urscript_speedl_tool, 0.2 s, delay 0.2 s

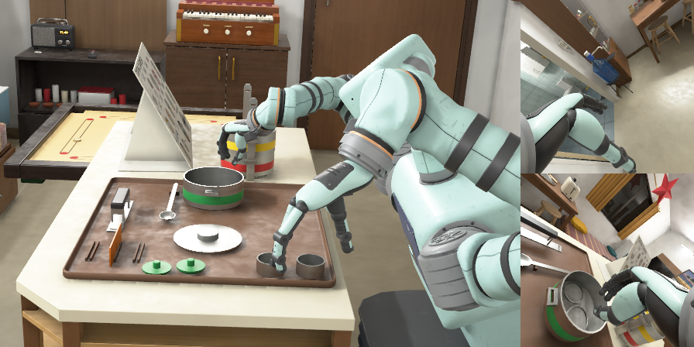R -44 518 1603, -15 96 21, -71 -26 66, 16, tips 13 25 104, 20 54 105, 5 54 105. L 80 372 803, 0 100 -1, 86 0 52, 81, tips 13 10 103, 18 -89 104, 3 -90 105. Base. Camera 640, 2 33 95, 100 -5 0

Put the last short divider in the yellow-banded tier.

speedl(in_tool([0.236, -0.008, 0.000, -0.06, -0.11, -0.54]), a=5) # right
rq_move(203) # right
set_thumb([0.000, 0.000, 0.000]) # right
set_index([0.000, 0.000, 0.000]) # right
set_middle([0.000, 0.000, 0.000]) # right
speedl(in_tool([0.000, 0.000, 0.000, 0.00, 0.00, 0.00]), a=5) # left
rq_move(0) # left
set_thumb([0.000, 0.000, 0.000]) # left
set_index([0.000, 0.000, 0.000]) # left
set_middle([0.000, 0.000, 0.000]) # left
set_base([0.000, 0.000, 0.00])
